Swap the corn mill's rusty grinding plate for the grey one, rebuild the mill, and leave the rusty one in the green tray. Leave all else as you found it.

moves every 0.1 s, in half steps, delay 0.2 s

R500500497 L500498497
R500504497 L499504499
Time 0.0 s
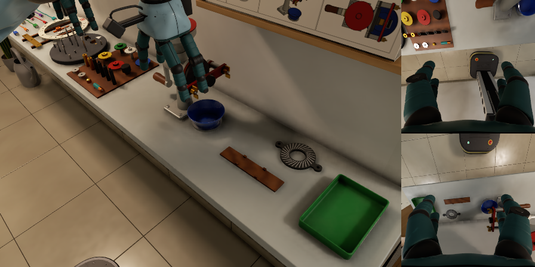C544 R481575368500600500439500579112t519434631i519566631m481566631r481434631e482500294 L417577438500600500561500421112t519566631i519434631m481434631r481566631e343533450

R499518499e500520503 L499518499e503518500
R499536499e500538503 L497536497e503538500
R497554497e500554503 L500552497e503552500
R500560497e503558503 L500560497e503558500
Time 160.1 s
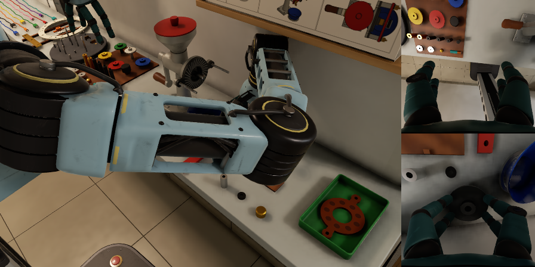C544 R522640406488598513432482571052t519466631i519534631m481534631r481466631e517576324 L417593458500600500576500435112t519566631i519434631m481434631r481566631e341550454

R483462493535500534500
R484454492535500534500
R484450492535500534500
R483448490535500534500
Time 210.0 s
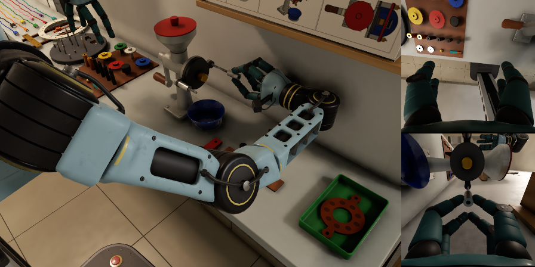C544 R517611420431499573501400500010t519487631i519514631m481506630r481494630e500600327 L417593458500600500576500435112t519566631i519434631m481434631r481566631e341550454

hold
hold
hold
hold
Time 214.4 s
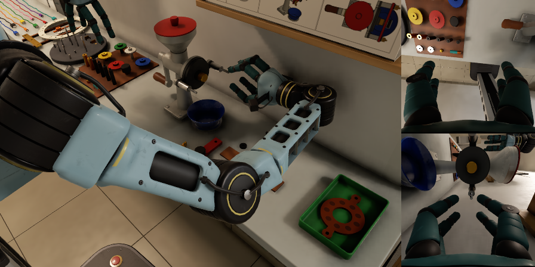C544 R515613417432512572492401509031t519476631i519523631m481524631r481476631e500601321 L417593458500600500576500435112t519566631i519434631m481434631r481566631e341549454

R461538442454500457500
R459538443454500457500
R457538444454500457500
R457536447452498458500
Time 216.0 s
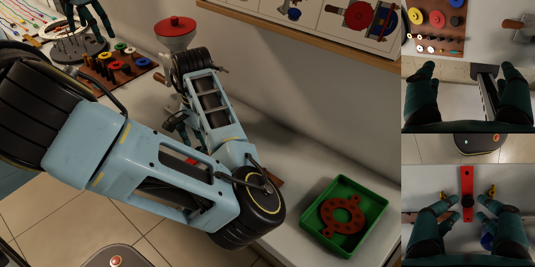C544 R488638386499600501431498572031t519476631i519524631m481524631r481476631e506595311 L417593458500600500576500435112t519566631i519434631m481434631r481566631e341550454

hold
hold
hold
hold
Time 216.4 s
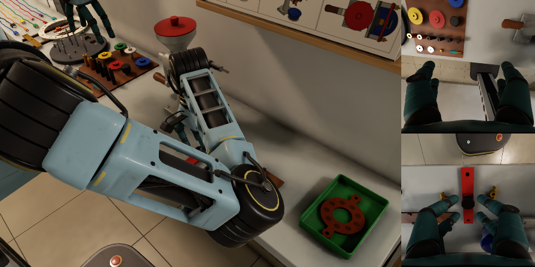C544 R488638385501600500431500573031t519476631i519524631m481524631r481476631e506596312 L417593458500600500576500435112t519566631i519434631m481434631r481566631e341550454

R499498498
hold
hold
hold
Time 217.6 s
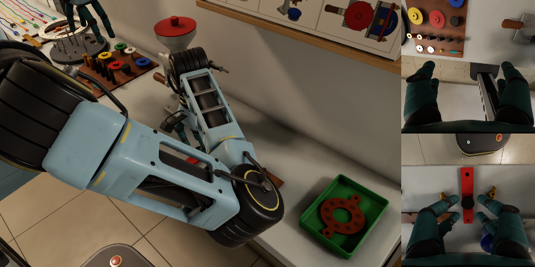C544 R488638386501600500431500572031t519476631i519524631m481524631r481476631e506596312 L417593458500600500576500435112t519566631i519434631m481434631r481566631e341550454

hold
hold
hold
hold
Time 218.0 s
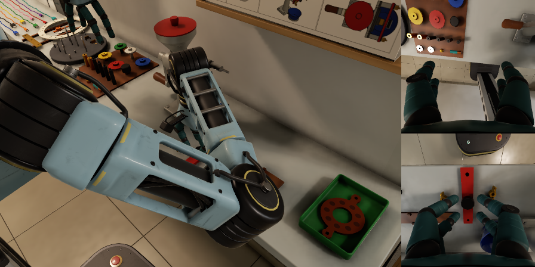C544 R488638386501600500431500572031t519476631i519524631m481524631r481476631e506596312 L417593458500600500576500435112t519566631i519434631m481434631r481566631e341550454

hold
hold
R499508498
R500516497
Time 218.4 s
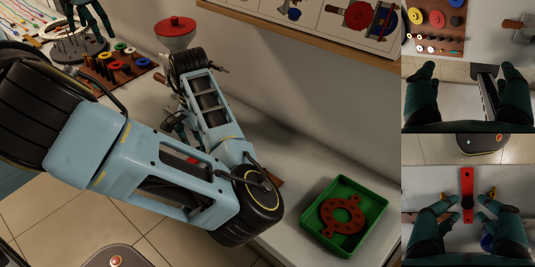C544 R488638386501600500431500572031t519476631i519524631m481524631r481476631e506596312 L417593458500600500576500435112t519566631i519434631m481434631r481566631e341550454

R500522497498500501500
R500522497
R500520497
R500518497
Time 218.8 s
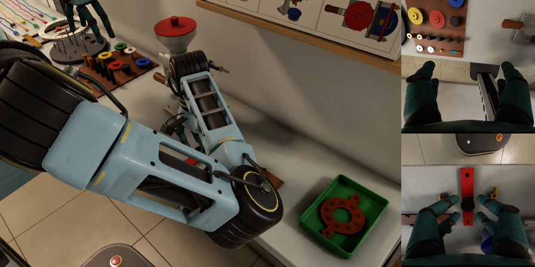C544 R488640385500600500431500572031t519476631i519524631m481524631r481476631e505596312 L417593458500600500576500435112t519566631i519434631m481434631r481566631e341550454

R500512497
hold
R499502498501498502500
Rt500505500i500494500m500494500r500505500
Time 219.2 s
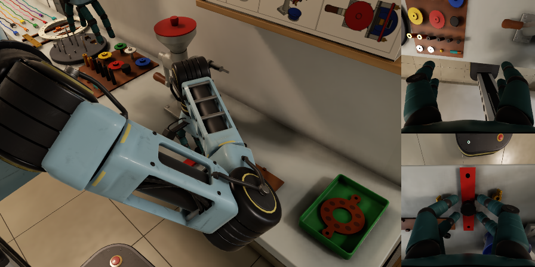C544 R488644385500600499431500572031t519476631i519524631m481524631r481476631e505597311 L417593458500600500576500435112t519566631i519434631m481434631r481566631e341550454

hold
Rt500505500i500494500r500505500
Rt500505500i500494500m500494500r500505500
Rt500505500i500497500m500494500r500505500
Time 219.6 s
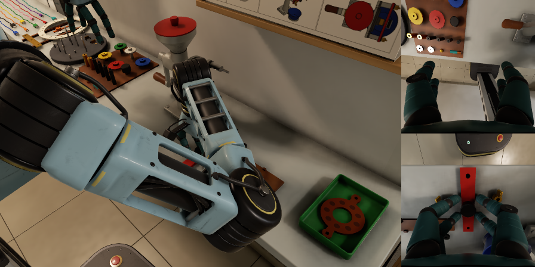C544 R488644385499600500430500572024t519480631i519520632m481520631r481479631e505597311 L417593458500600500576500435112t519566631i519434631m481434631r481566631e341550454

Rt500501500i500497499m500498499r500502499
Rt500506497i500488495m500489495r500511496
Rt500505498i500489496m500491496r500509497
Ri500491497
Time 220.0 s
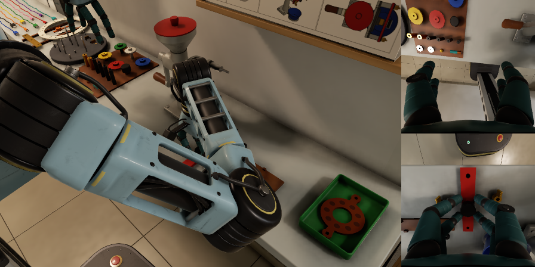C544 R488644385499600500430500572019t519483632i519518632m481518632r481482632e505597311 L417593458500600500576500435112t519566631i519434631m481434631r481566631e341550454

hold
Rr500505498
hold
Rt500502499
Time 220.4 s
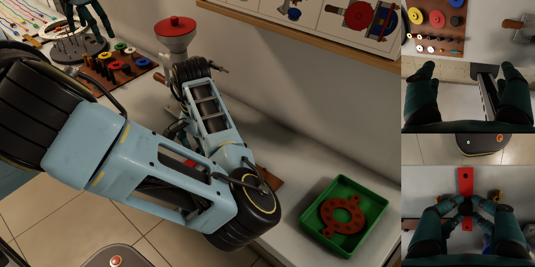C544 R488644385499600500430500572011t519486630i519513630m481513630r481486630e505597311 L417593458500600500576500435112t519566631i519434631m481434631r481566631e341550454

hold
hold
hold
hold
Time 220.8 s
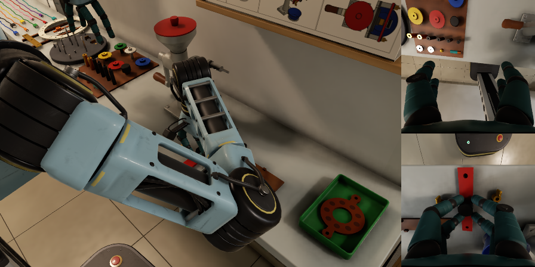C544 R488644385499600500430500572011t519486630i519513630m481513630r481486630e505597311 L417593458500600500576500435112t519566631i519434631m481434631r481566631e341550454

hold
hold
hold
hold
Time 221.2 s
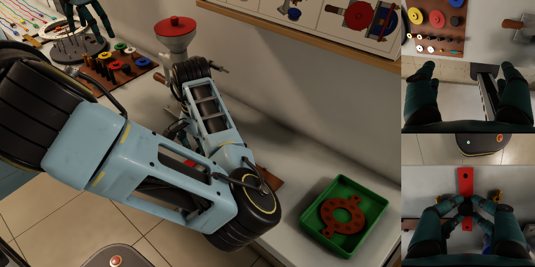C544 R488644385499600500430500572011t519485630i519513630m481513630r481486630e505597311 L417593458500600500576500435112t519566631i519434631m481434631r481566631e341550454

hold
hold
hold
hold
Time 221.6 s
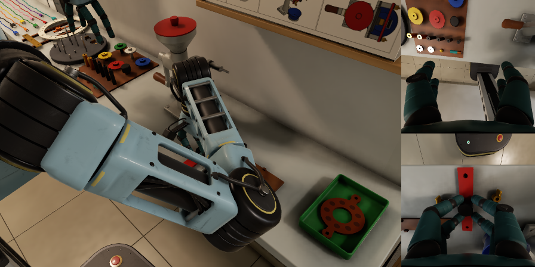C544 R488644385499600500430500572011t519485630i519513630m481513630r481486630e505597311 L417593458500600500576500435112t519566631i519434631m481434631r481566631e341550454

hold
hold
hold
hold
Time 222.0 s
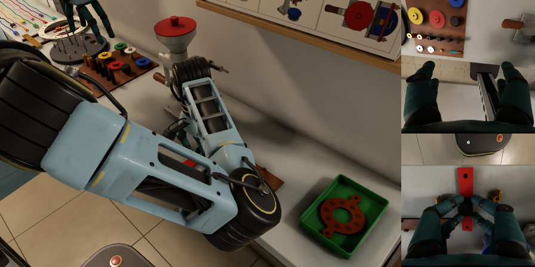C544 R488644385499600500430500572011t519485630i519513630m481513630r481486630e505597311 L417593458500600500576500435112t519566631i519434631m481434631r481566631e341550454

hold
hold
R500494497
R500488497
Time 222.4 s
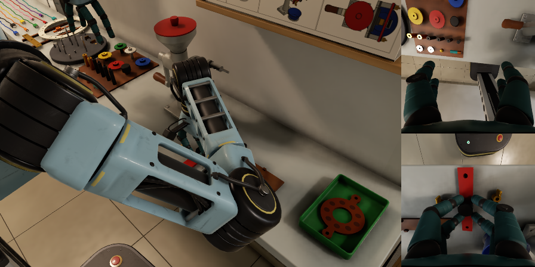C544 R488644385499600500430500572011t519485630i519513630m481513630r481486630e505597311 L417593458500600500576500435112t519566631i519434631m481434631r481566631e341550454

R503476498506500505500r500504499
R506468501514500512500t500503500i500495499m500495499r500505499
R512462503522500521500t500504499i500494498m500495498r500505498
R517462507529502526500t500505499i500494498m500494498r500506498
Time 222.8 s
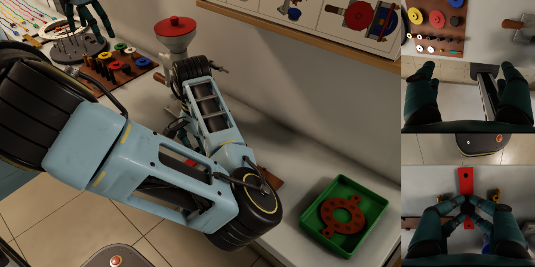C544 R488642385499600501431499572006t519487629i519509629m481510628r481489629e505596311 L417593458500600500576500435112t519566631i519434631m481434631r481566631e341550454

R521462509531500529500t500497502i500505503m500506503r500495503
R517474507522500521500t500500502i500502503m500503503r500498503
R510488503513500511500m500502503
Rt500503501i500498502m500499502r500502502
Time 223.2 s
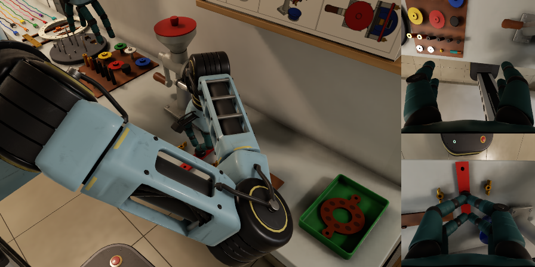C544 R490635387484598516433478570000t519490629i519505628m481507628r481492628e507593303 L417593458500600500576500435112t519566631i519434631m481434631r481566631e341550454

Rt500504501i500496501m500497501r500503501
Rt500504500i500497500m500496500r500504500
Rt500502499i500496499m500497499r500503499
Rt500506497i500490495m500491496r500509496
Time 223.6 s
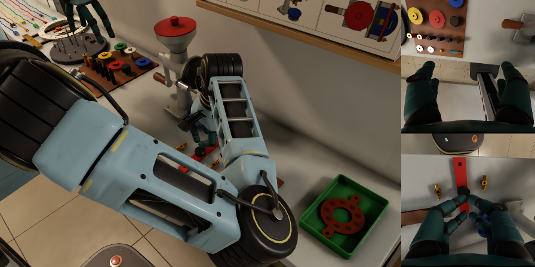C544 R492634388480596521434471569000t519491631i519506631m481509631r481491631e507592301 L417593458500600500576500435112t519566631i519434631m481434631r481566631e341550454

Rt500504498i500493497m500494498r500506498
Rm500495498
Rr500505498
hold
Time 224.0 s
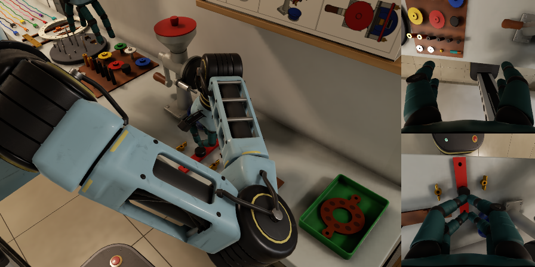C544 R492634388480596521434471569000t519493631i519505631m481506631r481494631e507592301 L417593458500600500576500435112t519566631i519434631m481434631r481566631e341550454

hold
Rt500503499i500495498
Rm500496498
Rr500504498
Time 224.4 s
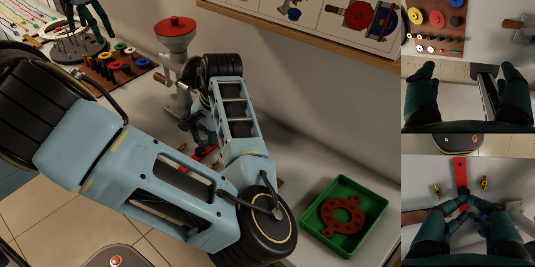C544 R492634388480596521434471569000t519493631i519505631m481506631r481494631e507592301 L417593458500600500576500435112t519566631i519434631m481434631r481566631e341550454

hold
hold
hold
hold
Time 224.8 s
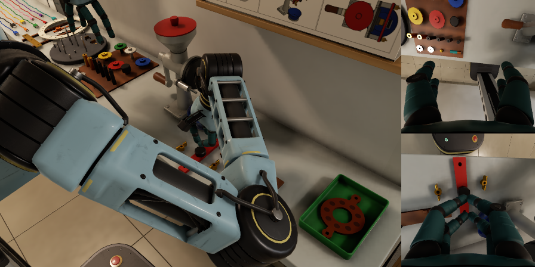C544 R492634388480596521434471569000t519492631i519505631m481506631r481494631e507592301 L417593458500600500576500435112t519566631i519434631m481434631r481566631e341550454

Rt500502498
Ri500496497
hold
Ri500496498
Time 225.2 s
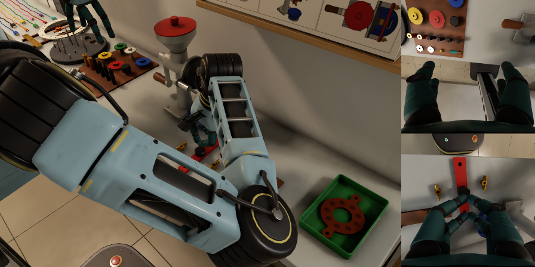C544 R492634388480596521434471569000t519492631i519505631m481506631r481494631e507592301 L417593458500600500576500435112t519566631i519434631m481434631r481566631e341550454

Rm500497498
hold
hold
Rr500503498
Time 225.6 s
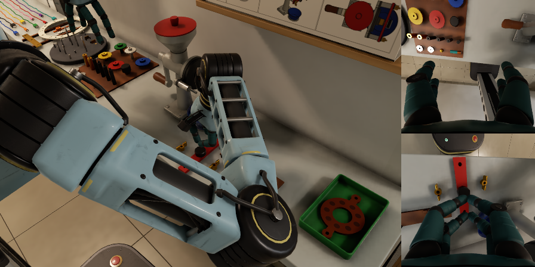C544 R492634388480596521434471569000t519492630i519505631m481506631r481494631e507592301 L417593458500600500576500435112t519566631i519434631m481434631r481566631e341550454

Ri500496498
hold
hold
hold
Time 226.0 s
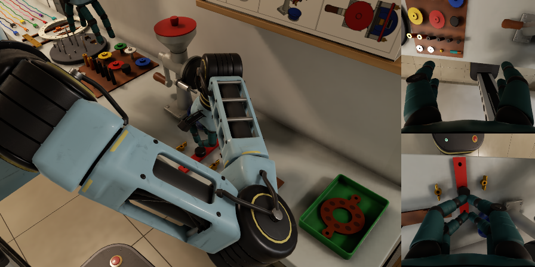C544 R492634388480596521434471569000t519492630i519505631m481507630r481494630e507592301 L417593458500600500576500435112t519566631i519434631m481434631r481566631e341550454

hold
hold
hold
hold
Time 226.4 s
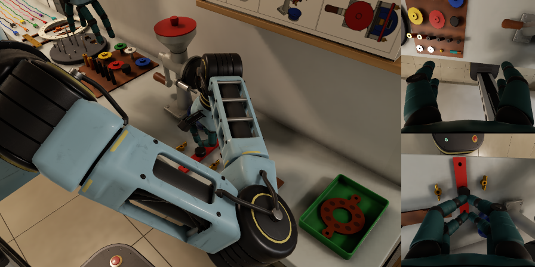C544 R492634388480596521434471569000t519492630i519505631m481507630r481494630e507592301 L417593458500600500576500435112t519566631i519434631m481434631r481566631e341550454

hold
Rt500502500
Ri500497499
hold
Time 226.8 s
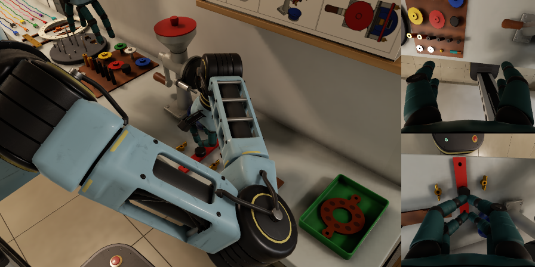C544 R492634388480596521434471569000t519492630i519505631m481507630r481494630e507592301 L417593458500600500576500435112t519566631i519434631m481434631r481566631e341550454

Rt500502499i500497498
hold
hold
hold
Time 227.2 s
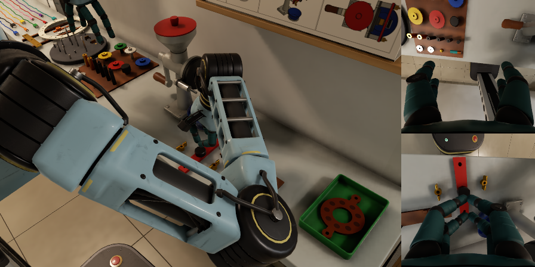C544 R492634388480596521434471569000t519492631i519505631m481507630r481494630e507592301 L417593458500600500576500435112t519566631i519434631m481434631r481566631e341550454

hold
hold
hold
hold
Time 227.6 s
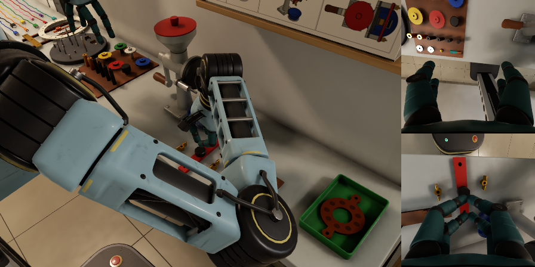C544 R492634388480596521434471569000t519492630i519505630m481507630r481494630e507592301 L417593458500600500576500435112t519566631i519434631m481434631r481566631e341550454

hold
hold
hold
hold
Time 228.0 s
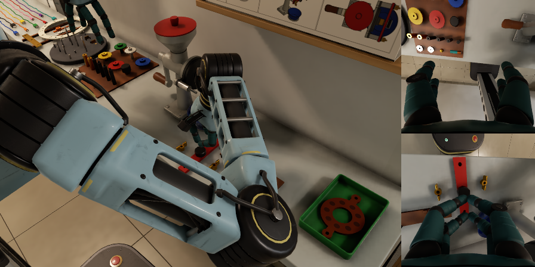C544 R492634388480596521434471569000t519492630i519505630m481507630r481494630e507592301 L417593458500600500576500435112t519566631i519434631m481434631r481566631e341550454

hold
hold
hold
hold
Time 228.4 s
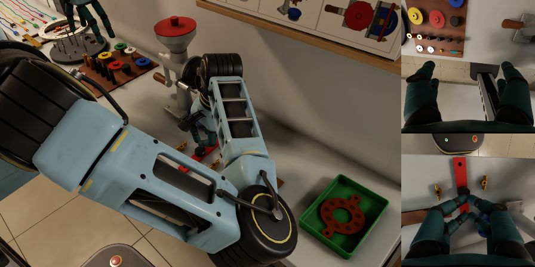C544 R492634388480596521434471569000t519492630i519505630m481507630r481494630e507592301 L417593458500600500576500435112t519566631i519434631m481434631r481566631e341550454

hold
hold
hold
hold
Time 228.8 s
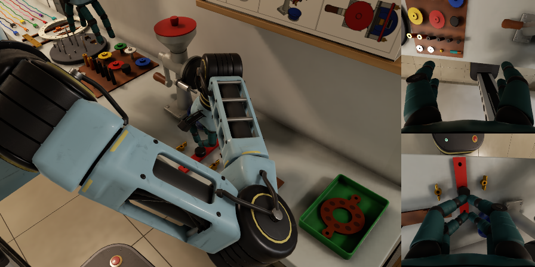C544 R492634388480596521434471569000t519492630i519505630m481507630r481494630e507592301 L417593458500600500576500435112t519566631i519434631m481434631r481566631e341550454

hold
hold
hold
hold
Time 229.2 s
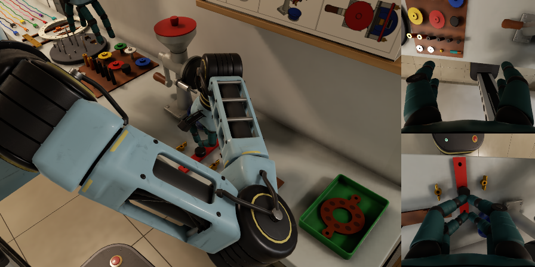C544 R492634388480596521434471569000t519492630i519505630m481507630r481494630e507592301 L417593458500600500576500435112t519566631i519434631m481434631r481566631e341550454

hold
hold
hold
hold
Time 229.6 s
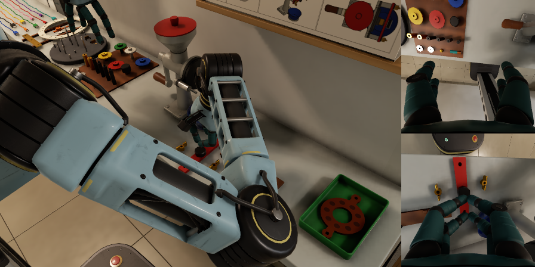C544 R492634388480596521434471569000t519492630i519505630m481507630r481494630e507592301 L417593458500600500576500435112t519566631i519434631m481434631r481566631e341550454

hold
hold
hold
hold
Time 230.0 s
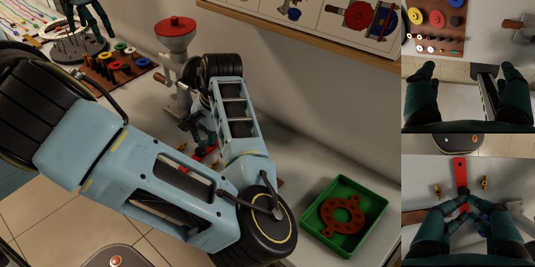C544 R492634388480596521434471569000t519492630i519505630m481507630r481494630e507592301 L417593458500600500576500435112t519566631i519434631m481434631r481566631e341550454

hold
hold
hold
hold
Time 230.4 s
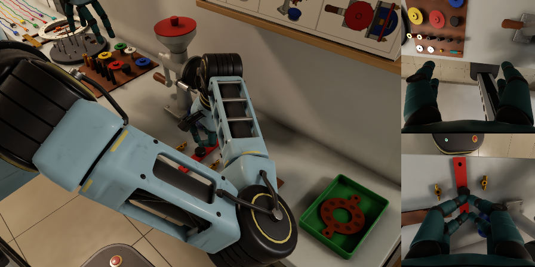C544 R492634388480596521434471569000t519492630i519505630m481507630r481494630e507592301 L417593458500600500576500435112t519566631i519434631m481434631r481566631e341550454

hold
hold
hold
hold
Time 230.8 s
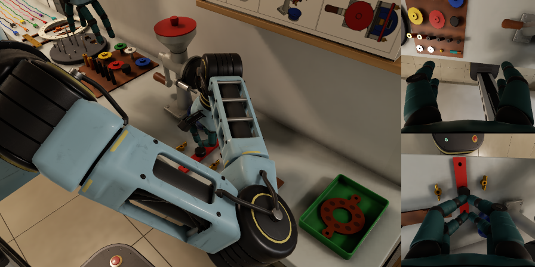C544 R492634388480596521434471569000t519492630i519505630m481507630r481494630e507592301 L417593458500600500576500435112t519566631i519434631m481434631r481566631e341550454

hold
hold
hold
hold
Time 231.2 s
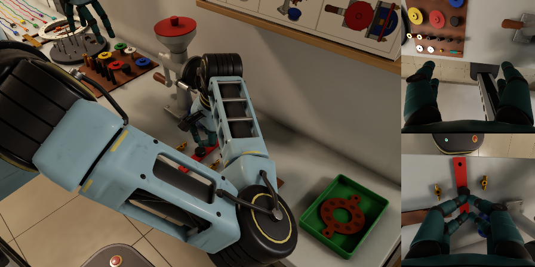C544 R492634388480596521434471569000t519492630i519505630m481507630r481494630e507592301 L417593458500600500576500435112t519566631i519434631m481434631r481566631e341550454

hold
hold
hold
hold
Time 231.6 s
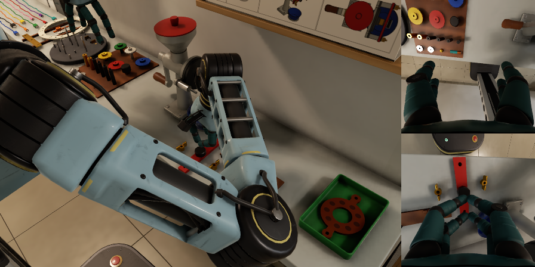C544 R492634388480596521434471569000t519492630i519505630m481507630r481494630e507592301 L417593458500600500576500435112t519566631i519434631m481434631r481566631e341550454

hold
hold
hold
hold
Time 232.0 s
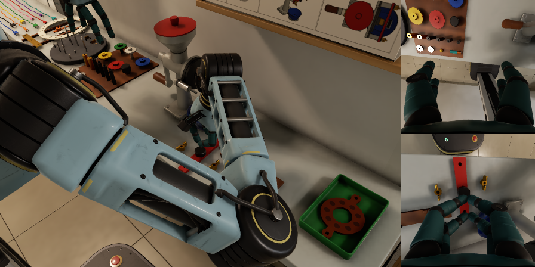C544 R492634388480596521434471569000t519492630i519505630m481507630r481494630e507592301 L417593458500600500576500435112t519566631i519434631m481434631r481566631e341550454

hold
hold
hold
hold
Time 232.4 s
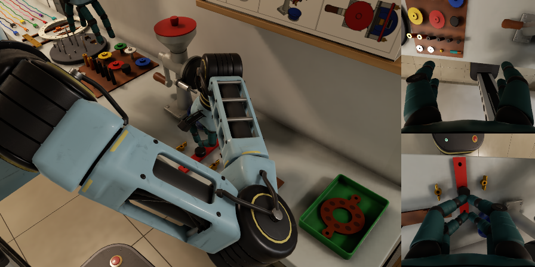C544 R492634388480596521434471569000t519492630i519505630m481507630r481494630e507592301 L417593458500600500576500435112t519566631i519434631m481434631r481566631e341550454

hold
hold
R491506494486496488500
R480516490474494474500t500497500i500502500m500501500r500499500
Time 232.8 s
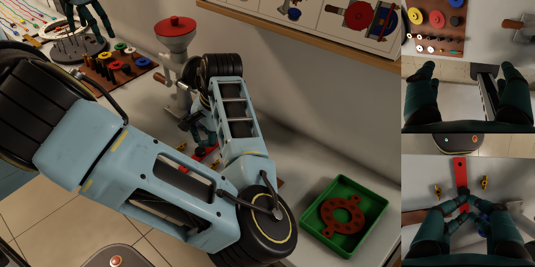C544 R492634388480596521434471569000t519492630i519505630m481507630r481494630e507592301 L417593458500600500576500435112t519566631i519434631m481434631r481566631e341550454

R475522489467492467500t500489501i500512501m500511501r500489501
R477522489471494469500t500483501i500519501m500517501r500482501
R485516493480496480500i500518501m500516501
Ri500511500
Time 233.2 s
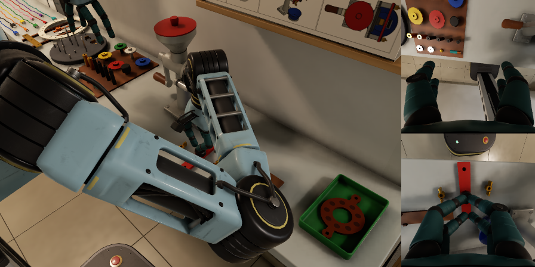C544 R490636386491599509429487570003t519489631i519508630m481509630r481491631e507594307 L417593458500600500576500435112t519566631i519434631m481434631r481566631e341550454

hold
R499498496499500498500
Rt500501500
hold
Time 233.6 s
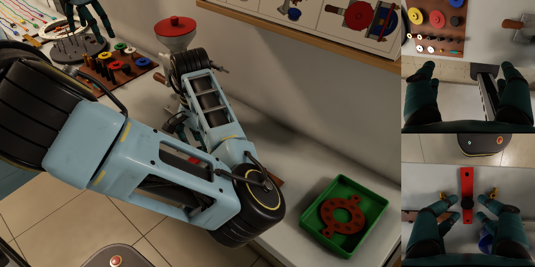C544 R488638385500600500427500569033t519475631i519524631m481524631r481476631e506595312 L417593458500600500576500435112t519566631i519434631m481434631r481566631e341550454

Ri500499500r500501500
Rm500499500
hold
hold
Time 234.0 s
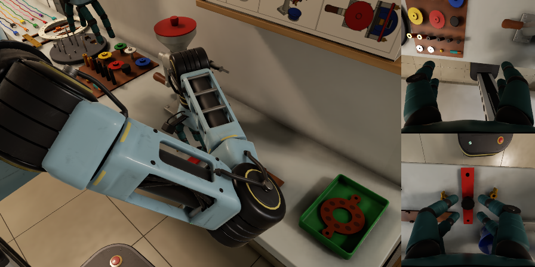C544 R488638385500600500427500569033t519476631i519525631m481525632r481475631e506595312 L417593458500600500576500435112t519566631i519434631m481434631r481566631e341550454

hold
hold
hold
hold
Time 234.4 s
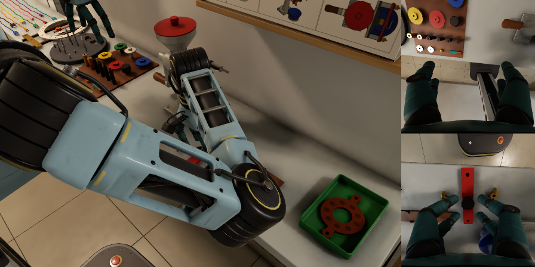C544 R488638385500600500427500569032t519476631i519524631m481524631r481476631e506595312 L417593458500600500576500435112t519566631i519434631m481434631r481566631e341550454

hold
hold
hold
hold
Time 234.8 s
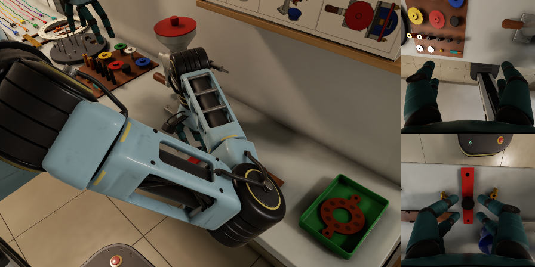C544 R488638385500600500427500569032t519476631i519524631m481524631r481476631e506595312 L417593458500600500576500435112t519566631i519434631m481434631r481566631e341550454

R499510498
R500520497
R500528497
R500526497
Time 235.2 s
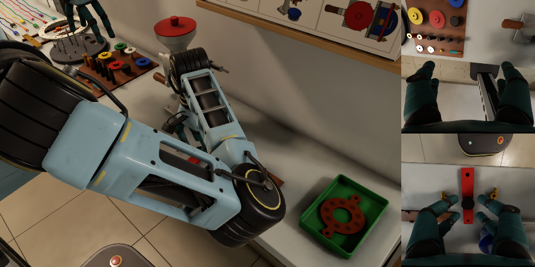C544 R488639385500600500428500569032t519476631i519524631m481524631r481476631e506595312 L417593458500600500576500435112t519566631i519434631m481434631r481566631e341550454

R499516498
hold
hold
Rt500506500i500495500m500494500r500506500
